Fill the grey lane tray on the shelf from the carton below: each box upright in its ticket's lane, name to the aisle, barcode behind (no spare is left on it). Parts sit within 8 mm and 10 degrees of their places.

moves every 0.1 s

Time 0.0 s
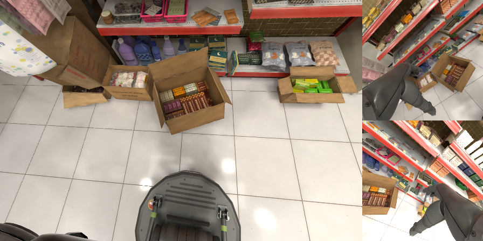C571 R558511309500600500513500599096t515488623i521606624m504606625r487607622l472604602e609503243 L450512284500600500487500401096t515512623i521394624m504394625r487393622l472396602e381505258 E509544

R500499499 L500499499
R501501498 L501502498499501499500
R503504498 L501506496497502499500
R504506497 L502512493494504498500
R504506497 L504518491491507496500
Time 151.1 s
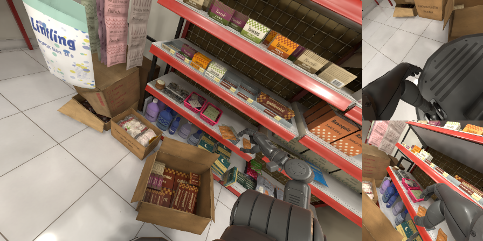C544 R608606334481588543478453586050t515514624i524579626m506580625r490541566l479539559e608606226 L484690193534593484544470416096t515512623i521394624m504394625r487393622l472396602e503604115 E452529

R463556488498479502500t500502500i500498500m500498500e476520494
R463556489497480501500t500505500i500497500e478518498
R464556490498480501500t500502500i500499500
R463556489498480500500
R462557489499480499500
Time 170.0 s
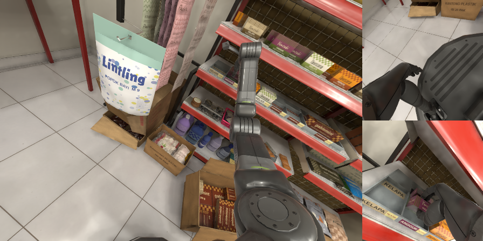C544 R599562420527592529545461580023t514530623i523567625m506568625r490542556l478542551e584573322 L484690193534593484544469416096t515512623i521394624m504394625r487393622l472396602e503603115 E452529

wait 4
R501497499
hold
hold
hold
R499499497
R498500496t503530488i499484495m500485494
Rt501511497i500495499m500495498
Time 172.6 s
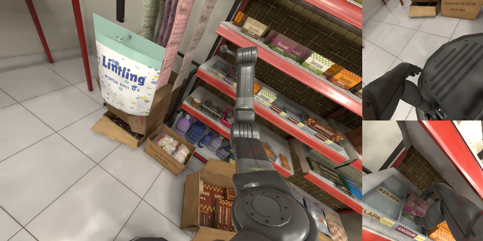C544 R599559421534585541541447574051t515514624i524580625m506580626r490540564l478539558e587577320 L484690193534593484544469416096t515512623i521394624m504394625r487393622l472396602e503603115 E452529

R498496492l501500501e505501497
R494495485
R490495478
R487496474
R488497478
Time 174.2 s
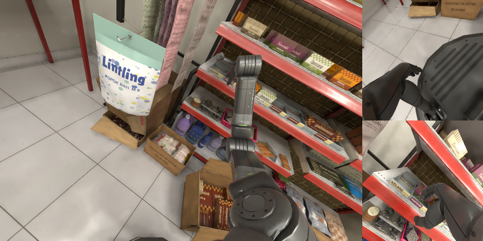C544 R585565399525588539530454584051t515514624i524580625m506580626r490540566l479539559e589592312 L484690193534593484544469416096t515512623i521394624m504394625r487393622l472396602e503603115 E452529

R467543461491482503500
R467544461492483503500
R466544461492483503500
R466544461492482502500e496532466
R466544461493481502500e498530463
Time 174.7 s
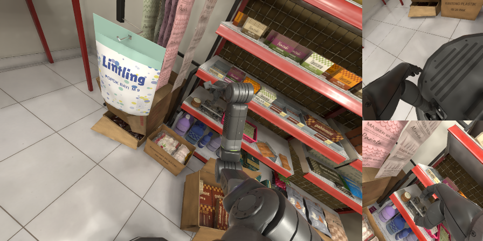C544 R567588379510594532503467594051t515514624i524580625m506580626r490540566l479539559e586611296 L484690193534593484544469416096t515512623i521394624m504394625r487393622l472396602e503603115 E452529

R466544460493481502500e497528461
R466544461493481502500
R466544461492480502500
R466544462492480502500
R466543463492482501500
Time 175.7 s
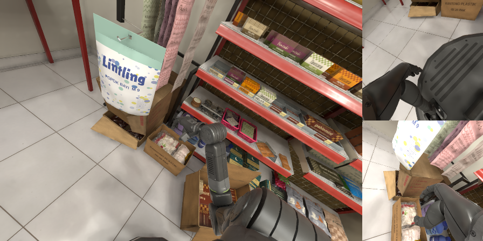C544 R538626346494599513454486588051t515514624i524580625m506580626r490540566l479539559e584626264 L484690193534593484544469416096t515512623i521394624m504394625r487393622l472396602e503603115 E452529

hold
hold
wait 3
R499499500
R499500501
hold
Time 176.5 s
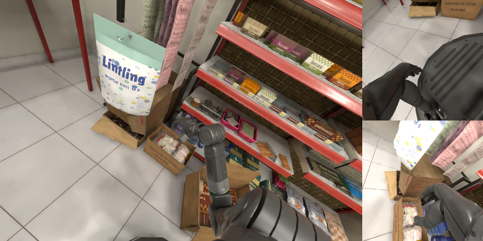C544 R538627346493599513454486588051t515514624i524580625m506580626r490540566l479539559e584626263 L484690193534593484544469416096t515512623i521394624m504394625r487393622l472396602e503603115 E452529

hold
hold
B496500500
B485501501
R501498498 B469502503
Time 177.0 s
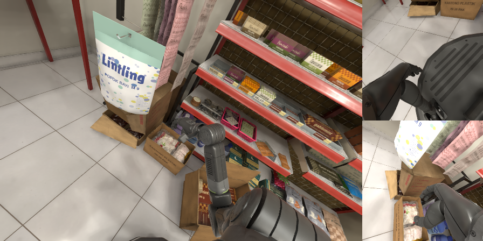C544 R538627345494599512454486588051t515514624i524580625m506580626r490540566l479539559e584626263 L484690192534593484544469416096t515512623i521394624m504394625r487393622l472396602e503603115 E452529

R502496497 B455503505
B446504505
B443504505
B445503505
B454503504
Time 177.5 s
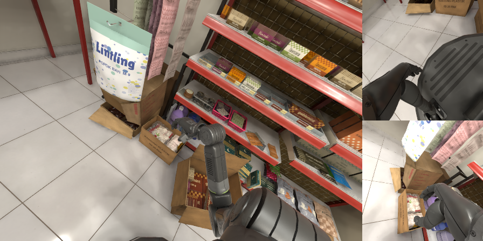C544 R538627346493599513454486588051t515514624i524580625m506580626r490540566l479539559e582627265 L484690193534593484544470415096t515512623i521394624m504394625r487393622l472396602e501604117 E452529

B468502503
B484501502
B493496501
B491489500
B481479501
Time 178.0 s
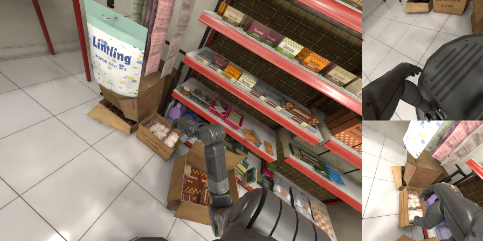C544 R539627345494599512454486588051t515514624i524580625m506580626r490540566l479539559e584626263 L485690193534593484544469415096t515512623i521394624m504394625r487393622l472396602e503603115 E452529

B471470501
B463463502
B458457502
B455454502
B455453502
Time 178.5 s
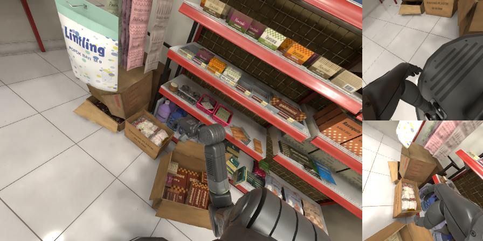C544 R538627346493599513454486588051t515514624i524580625m506580626r490540566l479539559e580626263 L484690193534593484544469416096t515512623i521394624m504394625r487393622l472396602e500603115 E452529

B455453502
B457455503
B462460502
B469467502
B476475501
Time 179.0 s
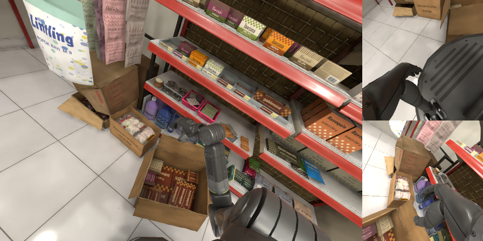C544 R537627346493599513454486588051t515514624i524580625m506580626r490540566l479539559e581627263 L483690193534593484544470416096t515512623i521394624m504394625r487393622l472396602e501603115 E452529

B485485501
hold
hold
hold
hold
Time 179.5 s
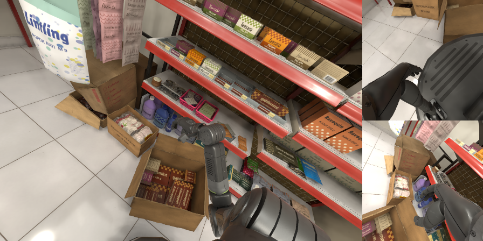C544 R538627346494599513454486588051t515514624i524580625m506580626r490540566l479539559e584626263 L484690193534593484544469415096t515512623i521394624m504394625r487393622l472396602e503603115 E452529

hold
hold
hold
R499503498500498500500
R499510496501495501500
R499521493500490503500
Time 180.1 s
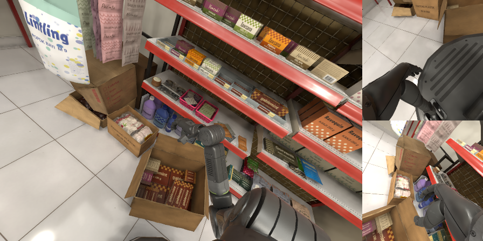C544 R538629345493599513451485586051t515514624i524580625m506580626r490540566l479539559e585626261 L484690193534593484544469416096t515512623i521394624m504394625r487393622l472396602e503603115 E452529

R499531490499486505500
R500541487498483507500
R502548485498481508500e513495475
R504550484498481509500t500505500i500497500m500497499e511495480
R505549484499483508500t500501500i500498500m500498500e508495485
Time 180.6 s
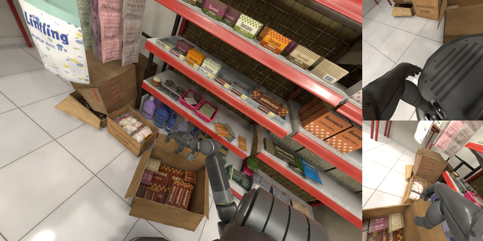C544 R538651338478597505430481569050t515515624i524579625m506580625r490540566l479539559e591624250 L484690193534593484544469415096t515512623i521394624m504394625r487393622l472396602e503603115 E452529

R505547484501485507500t500506500i500497500m500497500e505497489
R503546484503486505500t500499500i500500499m500500501e500500492
R501548483504487503500i500501500e495502493
R499547483505487502500t500499500i500499500m500499500e491504495
R495548482507487501500
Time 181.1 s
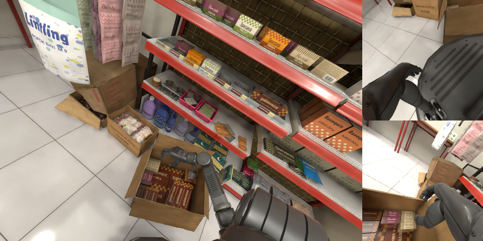C544 R538676330469595502417472548047t515516624i524578625m506578626r490540566l479539559e590625246 L484690193534593484544469416096t515512623i521394624m504394625r487393622l472396602e503604115 E452529

R491550482509487500500
R484552482510487498500e485507503
R480552483510487497500e488506509
R479550484509487496500
R481543488508488497500
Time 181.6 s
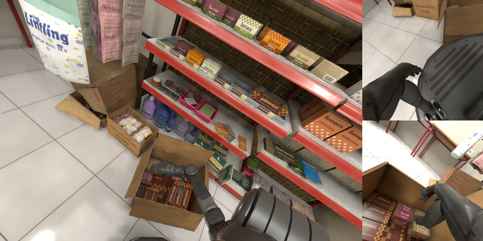C544 R531703321470595510408469523045t515517624i524576625m506577626r490540566l479539559e583628248 L484690193534593484544469415096t515512623i521394624m504394625r487393622l472396602e503603115 E452529

R486530493505492498500
R492519496503495499500
R497509498
R499502499500499499500
R500499500
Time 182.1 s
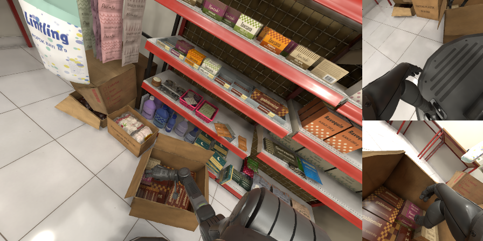C544 R527712319471595513406469514045t515517624i524576625m506577626r490540566l479539559e577630252 L484690193534593484544469415096t515512623i521394624m504394625r487393622l472396602e503603115 E452529

hold
hold
R500502500
R500507501501500501500
R501515502501500502500
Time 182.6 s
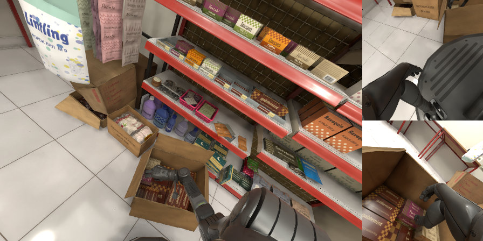C544 R527715319471595513406469513045t515517624i524576625m506577626r490540566l479539559e576630253 L484690193534593484544469416096t515512623i521394624m504394625r487393622l472396602e503603115 E452529

R501521502501500502500
R501522503501500502500
R500521502
R500518502500500501500
R500515500
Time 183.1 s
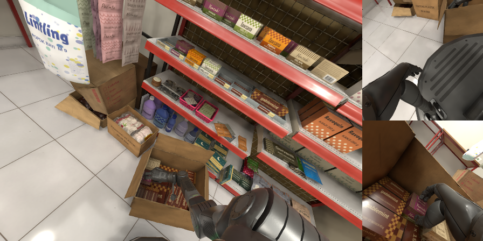C544 R527726320467594514407466513045t515517624i524576625m506577626r490540566l479539559e569631263 L484690193534593484544469415096t515512623i521394624m504394625r487393622l472396602e503603115 E452529

R500511500
R501508500
R503503500
R506502499500500498500
R508502498
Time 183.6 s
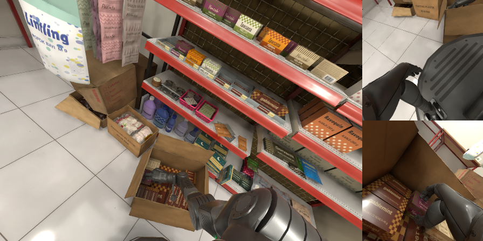C544 R528728321468594514407466513047t515517624i524579625m506579626r490540566l479539559e566631268 L484690193534593484544469416096t515512623i521394624m504394625r487393622l472396602e503603115 E452529

R509502498
R509502498500500498500i499496500m500497499
R509502498i499494500
R507499498
R504495498i499492499
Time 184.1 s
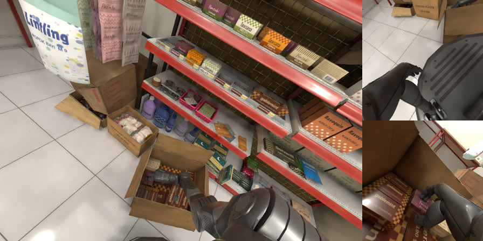C544 R532727320468594514407467513045t515517624i523577626m506576625r490540566l479539559e569630267 L484690193534593484544469416096t515512623i521394624m504394625r487393622l472396602e503603115 E452529

R501495499i500493499
Ri500499500m500500501
R499500500500500499500i501502500
R498503500i500503500m500501500
R499506500500500499500i500502500
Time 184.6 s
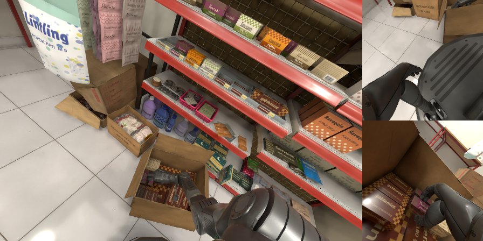C544 R531728320470594513406468513044t515517624i524576625m506576625r490540566l479539559e569631265 L484690193534593484544469415096t515512623i521394624m504394625r487393622l472396602e503603115 E452529

R500507501
R500507500500500499500
R500506500t500503500i500498500m500498500
R500504499t500505500
Rt501516497i499493499m500493498r500500498l500500498
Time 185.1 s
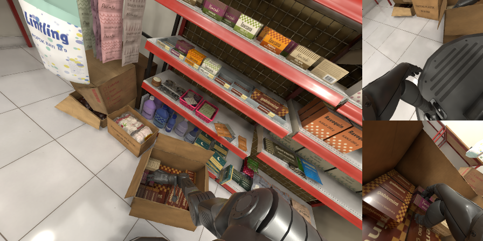C544 R531731320470595514406469513039t515520624i524575625m506575625r490540566l479539559e566630271 L484690193534593484544469416096t515512623i521394624m504394625r487393622l472396602e503603115 E452529

R498499500t502528493i499486498m500487497r500500497
R497498500t503530490i499484496m499485495l501500497
R497498501t503530488i499482495m499484495r500500497
R498498500t504532486i498481494m499483494r500500497l501500498
R498498500t504534485i498479494m500481493l500500498
